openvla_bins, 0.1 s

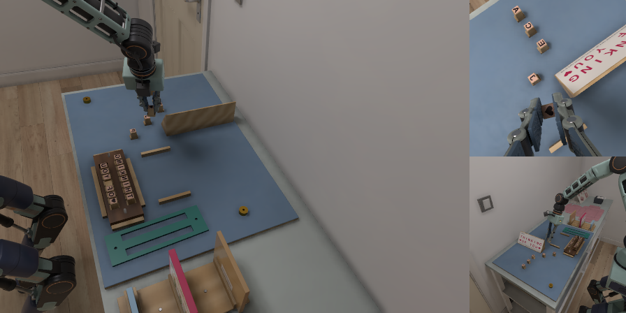R -247 -152 995, -12 37 92, 99 2 12, 17. Base. Camera 781, 11 -69 -72

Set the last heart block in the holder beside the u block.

115 139 116 129 120 119 20 128 128 128
